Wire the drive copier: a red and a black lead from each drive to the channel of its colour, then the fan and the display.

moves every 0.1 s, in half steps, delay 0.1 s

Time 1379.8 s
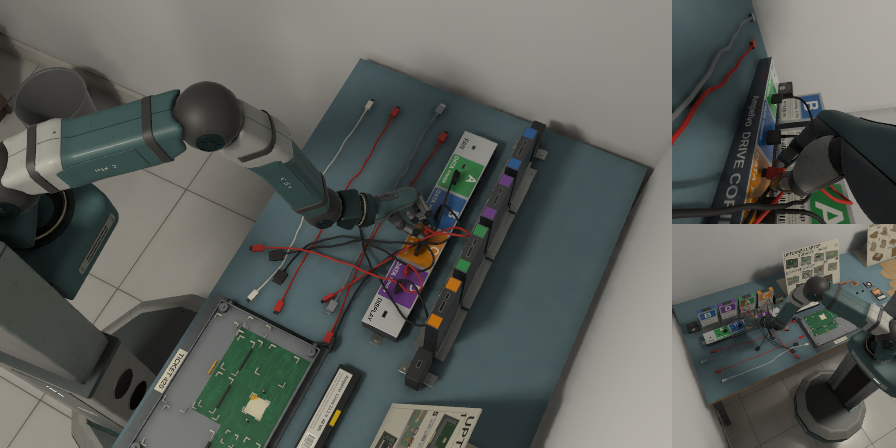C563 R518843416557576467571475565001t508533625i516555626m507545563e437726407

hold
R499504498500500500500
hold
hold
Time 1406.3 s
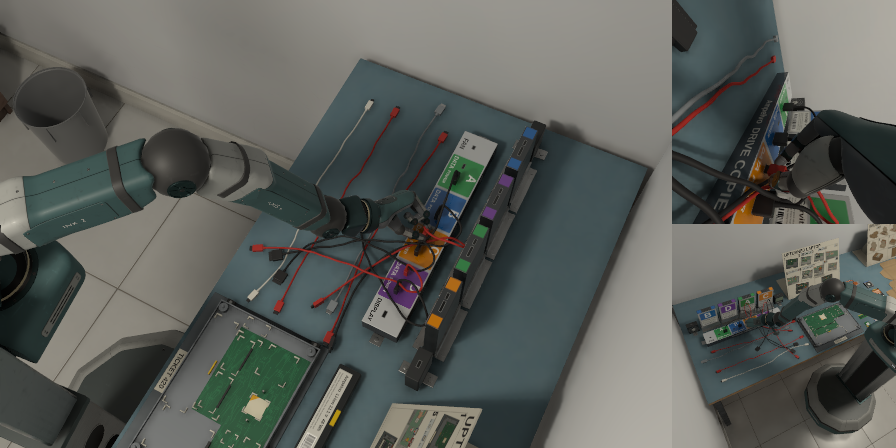C563 R517843415559575470558486580002t512535625i516558626m506545562e425732392

R503498501502502503500
hold
hold
R498504501
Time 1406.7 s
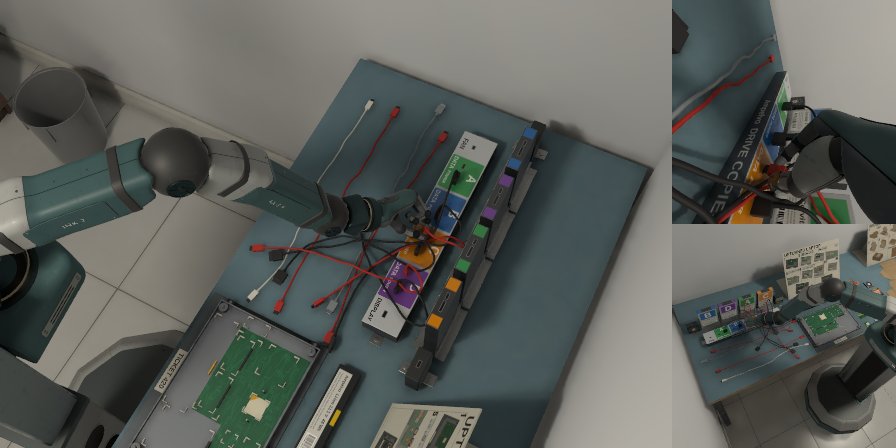C563 R518843416557577471560486579002t512535625i516558626m506545562e425732392

hold
R500504500
R500506500
R500506500
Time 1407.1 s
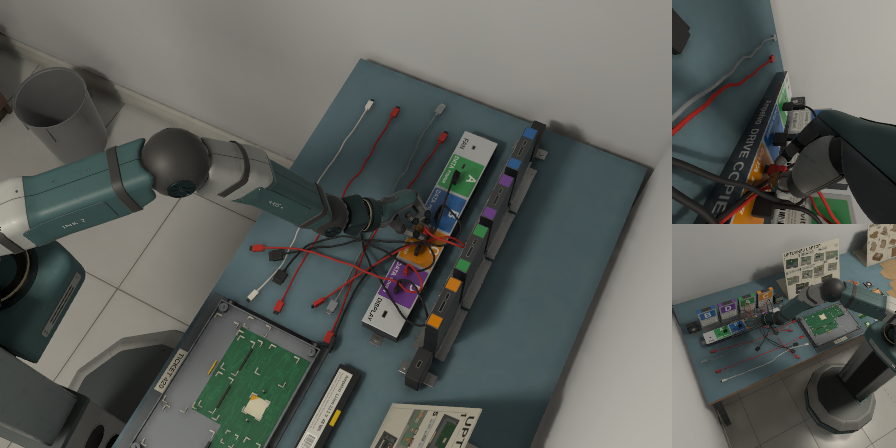C563 R518843416557576471560486579002t512535625i516558626m506545562e425732392

R500506500
R502506499
hold
R500506500
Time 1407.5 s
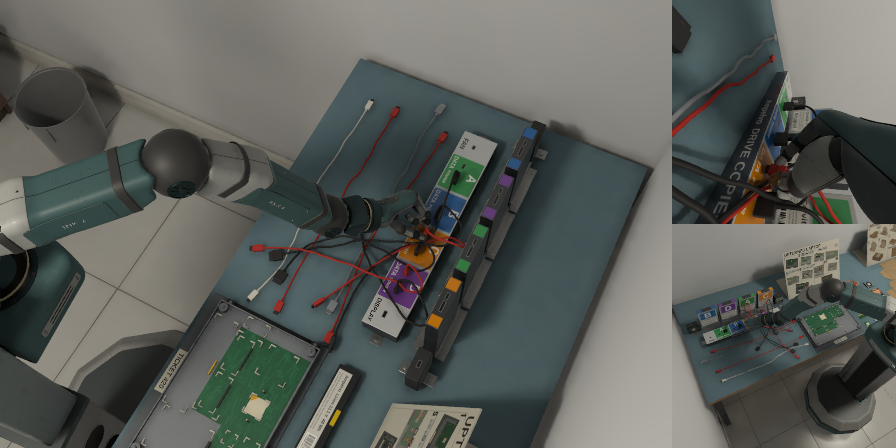C563 R518844416558576471560485579002t511535625i516558626m506545562e425733392

hold
hold
R500506500499500503500t505518494i503482493
R500508500t505520494i503481493
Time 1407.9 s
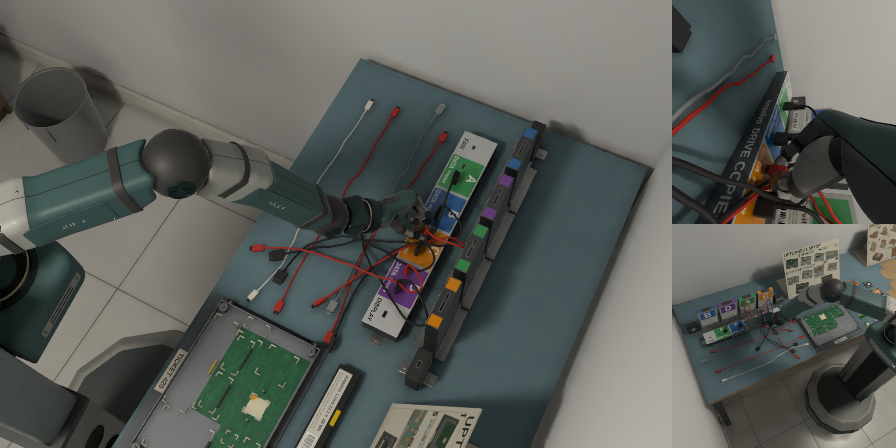C563 R518844416557576471560485579002t511535625i516558626m506545562e425733392

Rt506520493i504480492
R499510498498500501500
R499510498497498502500
R499512498
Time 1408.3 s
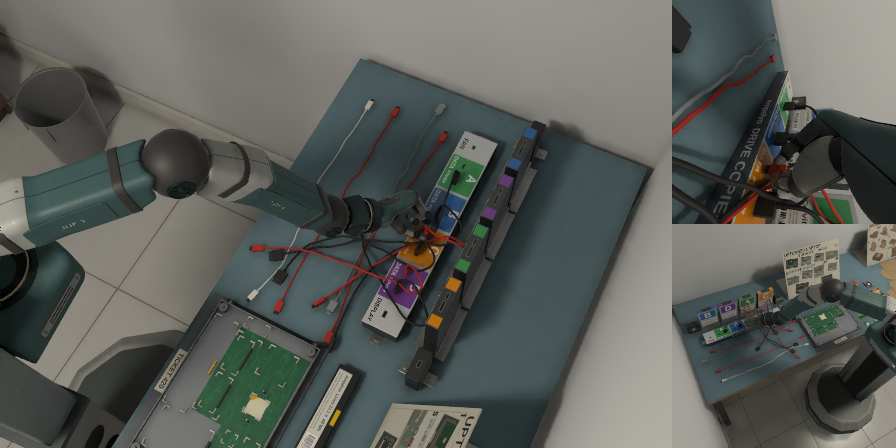C563 R518844416557576470559486579000t511537624i520559626m506545562e425733392

hold
hold
R496512498503502501500
R496512498506504499500
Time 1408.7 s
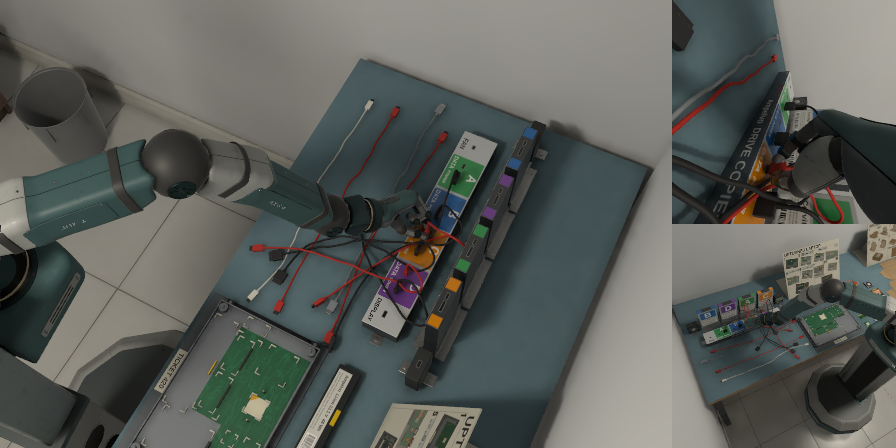C563 R518844416557576470559487579000t511538624i520559627m506545562e425733392

R497512495508504498500
R497512495508504498500
R495514496508504498500
R495514496508504498500
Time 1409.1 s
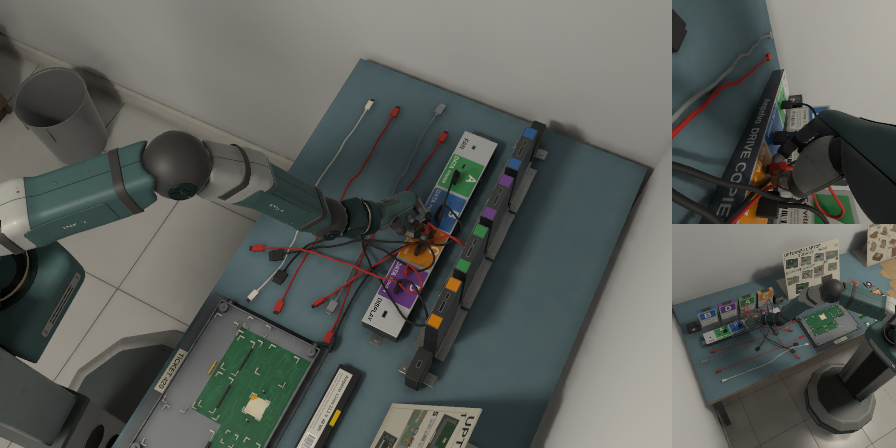C563 R518844415559576473561480576000t510539623i520559627m506545562e425734392

hold
hold
hold
R498514497t507521492i500472488
